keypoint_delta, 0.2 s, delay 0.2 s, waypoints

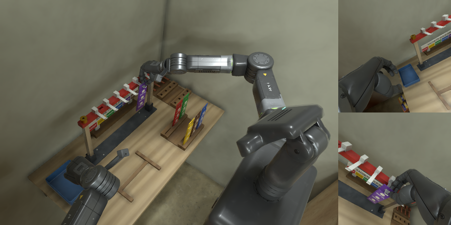R -14 807 893, -16 98 12, -81 -20 55, 0, tips 15 39 124, 23 54 125, 6 52 125, -10 43 56, -22 42 51. L -177 804 421, -1 98 22, 81 14 -57, 31, tips 15 -23 125, 24 -70 125, 6 -70 125, -10 -40 66, -22 -39 59. Base. Camera 1127, 8 74 66, 99 -11 0

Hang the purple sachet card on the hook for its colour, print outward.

R492502505503502498497500505t500505499i499498499m500497499r500499501l501499502 L499500499501500501502500502t500499499i501500500m500501500r500499500l500500500 B501499500
